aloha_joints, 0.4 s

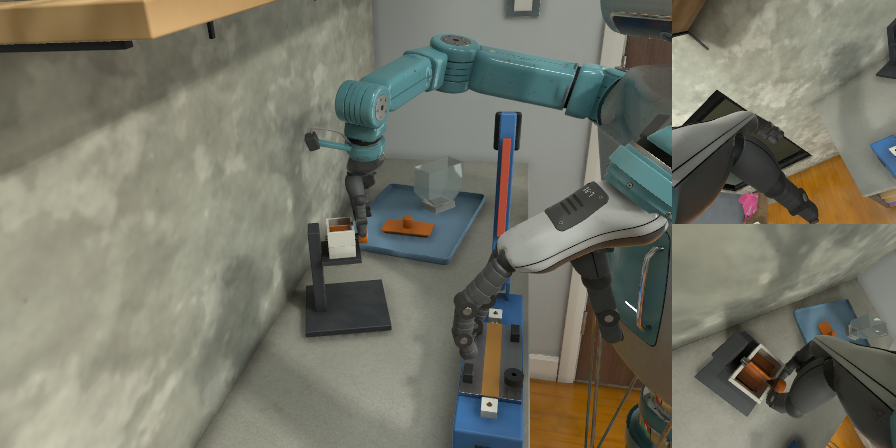R joints 115 24 -100 83 98 -96 145, 552 -118 165, -4 45 -89, 4 -89 -45, 12, tips 16 28 124, 17 66 125, 6 45 62. L joints 81 84 -27 126 90 -98 39, 407 375 316, 0 0 -100, -100 0 0, 96, tips 15 12 123, 21 -106 124, 4 -106 125. Torso joints 233. Base. Camera 543 755 619, 5 -89 -45, -100 -2 -7
[1.413, 1.469, -0.467, 2.193, 1.565, -1.709, 0.672, 1.00, 0.015, 0.012, 0.123, 0.021, -0.106, 0.124, 0.004, -0.106, 0.125, 2.000, 0.415, -1.741, 1.455, 1.705, -1.676, 2.531, 0.13, 0.016, 0.028, 0.124, 0.017, 0.066, 0.125, 0.006, 0.045, 0.062, 0.233, 0.000, 0.000, 0.000]

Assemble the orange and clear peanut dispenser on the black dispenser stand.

[1.413, 1.469, -0.467, 2.193, 1.565, -1.709, 0.672, 1.00, 0.015, 0.012, 0.123, 0.021, -0.106, 0.124, 0.004, -0.106, 0.125, 2.002, 0.416, -1.740, 1.456, 1.707, -1.677, 2.531, 0.13, 0.015, 0.027, 0.124, 0.016, 0.067, 0.125, 0.006, 0.045, 0.062, 0.233, 0.000, 0.000, 0.000]
